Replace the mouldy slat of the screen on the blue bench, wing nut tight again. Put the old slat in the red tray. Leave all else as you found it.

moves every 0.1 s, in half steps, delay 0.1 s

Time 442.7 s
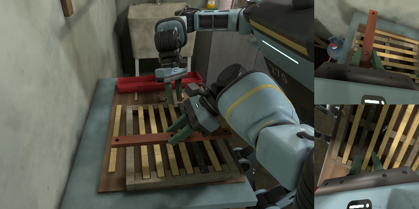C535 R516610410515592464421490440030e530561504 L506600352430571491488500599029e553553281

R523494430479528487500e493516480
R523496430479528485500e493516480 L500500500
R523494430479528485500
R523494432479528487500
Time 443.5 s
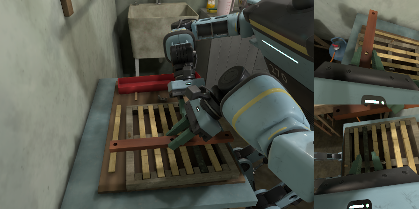C535 R526608380511574434402497480030e526571493 L506599349430571491488500599029e555553278

R508526475494508496500
R503526488
R502518494
R500510498
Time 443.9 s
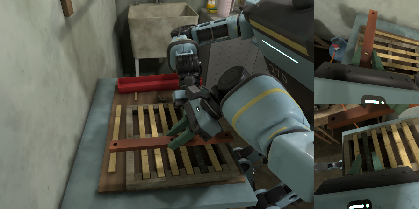C535 R527612374509570429401500488030e527577490 L506599349430571491488500599029e555553278

hold
R500502500
hold
hold
hold
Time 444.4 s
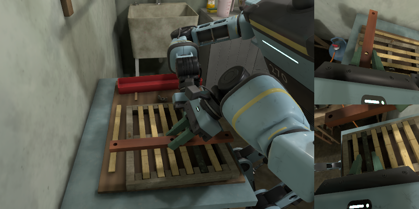C535 R527614374508570429401499487030e527578489 L506599349430571491488500599029e555553278

R500506502
R500514502e502502504
R500524500498500498500e504506502
R502528500
R502526500500502500500
